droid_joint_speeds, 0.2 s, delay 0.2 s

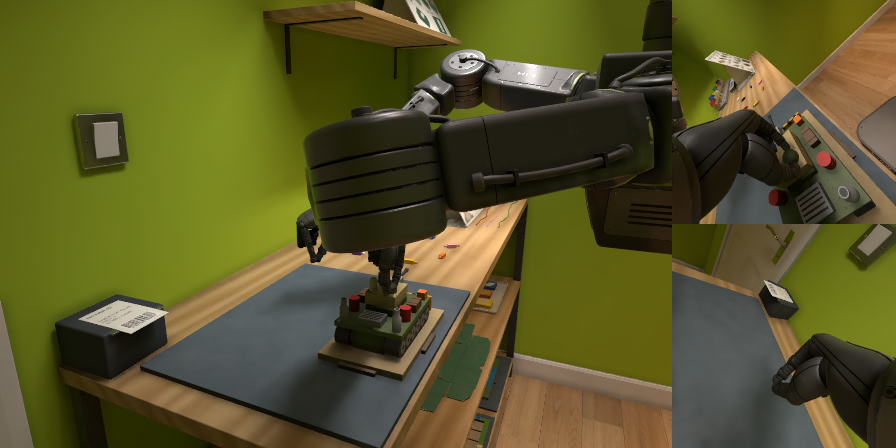R joints 105 15 -129 91 59 -25 66, 574 26 109, 6 5 -100, 78 62 8, 0, tips 12 31 104, 16 40 104, 5 37 58, -8 34 51, -18 34 46. L joints 84 55 -100 122 97 -46 -30, 391 93 111, 0 0 -100, 0 100 0, 11, tips 13 -22 104, 14 -55 106, 5 -37 53, -8 -35 47, -18 -35 43. Torso joints 764. Base. Camera 142 760 411, 44 -85 -27, -89 -46 -2

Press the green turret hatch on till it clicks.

[0.00, 0.00, 0.00, 0.00, 0.00, 0.00, 0.00, 1.00, 0.000, 0.000, 0.000, 0.000, 0.000, 0.000, 0.000, 0.000, 0.000, 0.000, 0.000, 0.000, 0.000, 0.000, 0.000, 0.08, -0.06, 0.06, 0.03, 0.02, -0.06, 0.13, 0.80, -0.005, -0.001, 0.000, -0.005, 0.001, 0.000, 0.000, 0.004, 0.013, 0.000, 0.000, 0.000, 0.005, 0.001, 0.013, 0.000, 0.000, 0.000, 0.00]
